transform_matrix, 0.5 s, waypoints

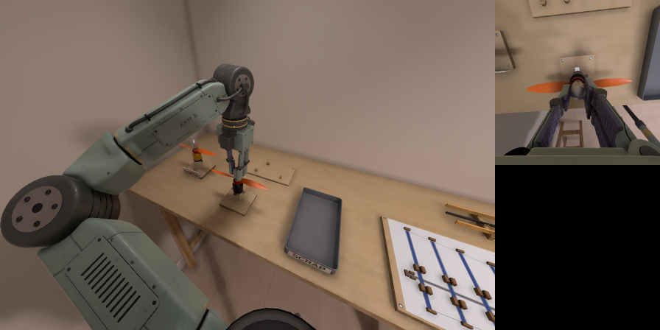R 601 183 141, 0 1 -100, -23 -97 -1, 23. Base. Head 18 37. Camera 238 27 462, 75 25 -61, 32 -95 0
matrix: 0.972 -0.233 0.000 0.601 -0.233 -0.972 0.006 0.183 -0.002 -0.005 -1.000 0.141; gripper: 0.023
base: 0.000 0.000 0.000
head: 0.322 0.652

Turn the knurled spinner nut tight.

matrix: 0.974 -0.228 0.000 0.601 -0.228 -0.974 0.005 0.183 -0.002 -0.005 -1.000 0.141; gripper: 0.038
